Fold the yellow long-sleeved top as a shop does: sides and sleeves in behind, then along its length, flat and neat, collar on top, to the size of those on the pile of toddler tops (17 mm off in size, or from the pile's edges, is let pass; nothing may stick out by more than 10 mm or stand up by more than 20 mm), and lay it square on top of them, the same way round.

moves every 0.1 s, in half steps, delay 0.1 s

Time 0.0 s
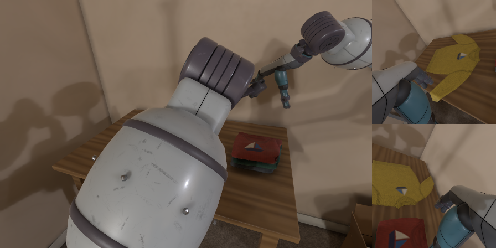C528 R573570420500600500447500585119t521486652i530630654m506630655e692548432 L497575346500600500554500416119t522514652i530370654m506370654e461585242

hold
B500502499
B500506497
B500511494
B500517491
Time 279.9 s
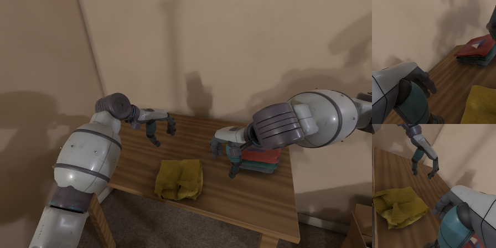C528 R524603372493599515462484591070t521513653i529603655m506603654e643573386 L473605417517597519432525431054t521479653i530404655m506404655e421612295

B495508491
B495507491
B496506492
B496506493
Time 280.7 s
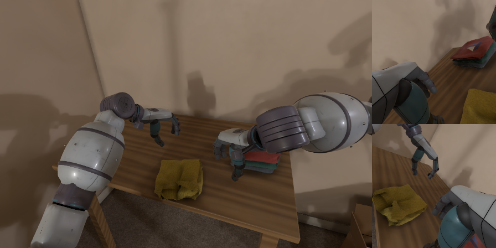C528 R526603369494599515465484592070t521513653i529603655m506603654e645573378 L477605417518597518429526434054t521479653i530404655m506404655e420612296

hold
B499501499
hold
hold
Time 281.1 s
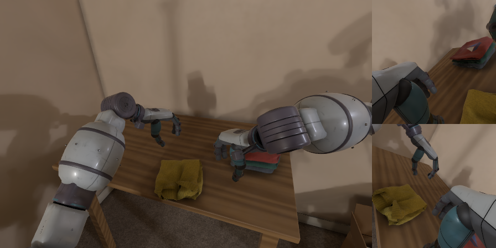C528 R527603369494599515466484593070t521513653i529603655m506603654e646573377 L477605417518597518429525434054t521479653i530404655m506404655e420612297

B500500499
B499501498
hold
B499502498
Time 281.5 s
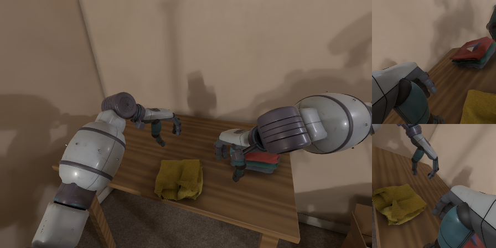C528 R527603369494599515466484593070t521513653i529603655m506603654e646573377 L478605417518597518429525435054t521479653i530404655m506404655e420612297

hold
B499502498
B498502497
B498503496
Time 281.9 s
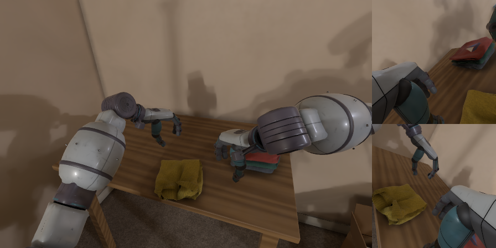C528 R527604369494599515467484593070t521513653i529603655m506603654e646573375 L478605417518597518428525435054t521479653i530404655m506404655e420612297

B498503496
B498503497
B498503496
B498504496
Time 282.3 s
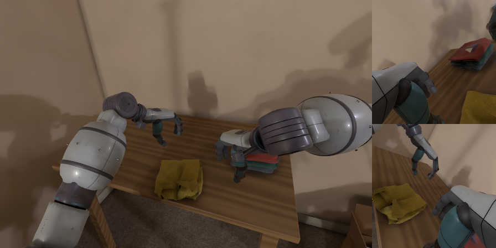C528 R528603368494599515468484593070t521513653i529603655m506603654e647573373 L479605417519597517428525436054t521479653i530404655m506404655e419612298

B498504495
B497504495
B497504495
B497504495
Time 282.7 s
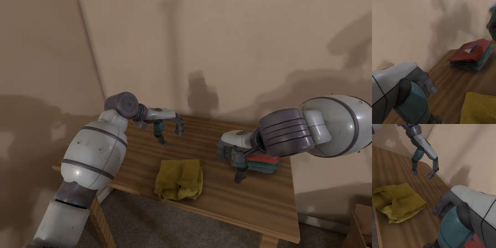C528 R528603367494599515469484594070t521513653i529603655m506603654e647573371 L481605416519597517427525437054t521479653i530404655m506404655e419612298

B497504495
B497505495
B497505495
B497505494
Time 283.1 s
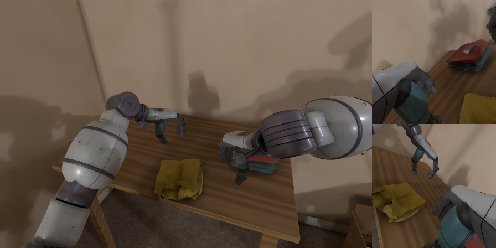C528 R529603366495599515471484594070t521513653i529603655m506603654e648573368 L482605416519597517426525438054t521479653i530404655m506404655e418612299

B501499501
hold
hold
hold
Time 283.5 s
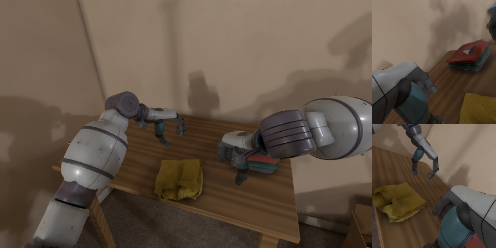C528 R529604366494599515471484594070t521513653i529603655m506603654e648573368 L482605416519597517426525438055t521479653i530404655m506404655e419612299

hold
hold
hold
hold
